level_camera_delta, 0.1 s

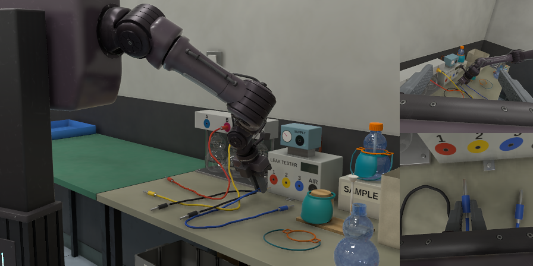R 190 475 1605, 34 88 33, 70 0 -72, 12. L -280 44 1779, 95 7 -32, -31 -13 -94, 110. Base. Camera 522, 0 18 98, 100 0 0

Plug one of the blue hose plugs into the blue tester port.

R526482476504502496488 L500500499500500500500
